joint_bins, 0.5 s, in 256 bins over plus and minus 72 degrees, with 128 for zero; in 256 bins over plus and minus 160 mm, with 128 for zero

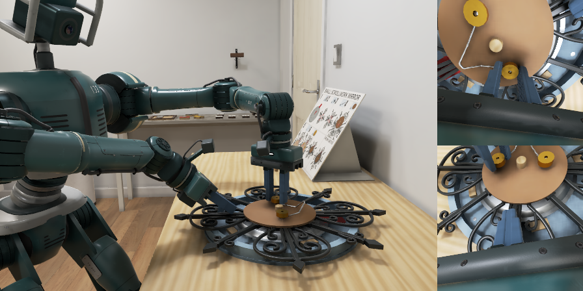R joints 90 19 -104 108 -141 46 66, 475 97 848, 51 57 -65, 74 -67 0, 0. L joints 92 33 -93 77 -88 88 -56, 550 187 856, 1 0 -100, -98 18 -1, 26. Torso joints 285. Base. Camera 852 -571 1148, -50 84 -20, 86 51 -3

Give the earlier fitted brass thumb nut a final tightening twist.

128 128 128 128 128 128 128 0 127 128 129 128 127 129 24 0 129 128 128 128
